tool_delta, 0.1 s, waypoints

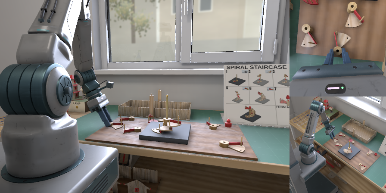R -162 248 793, 42 91 -5, -12 0 -99, 25. Base. Camera 272, 0 17 99, 100 1 0

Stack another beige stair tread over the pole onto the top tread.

R504501493499500501489 B500500500
